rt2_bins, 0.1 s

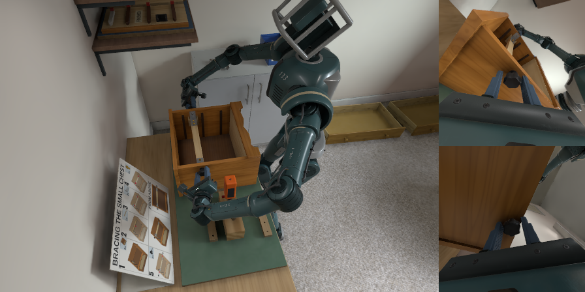R 515 -68 979, -25 97 0, -51 -13 85, 39. L 414 317 978, 11 -97 -19, -76 -21 62, 39. Base. Camera 297 946 1850, 5 -67 -75, -100 -8 0

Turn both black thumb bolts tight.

0 128 128 128 138 91 127 165 128 128 128 118 164 127 165 128 128 128
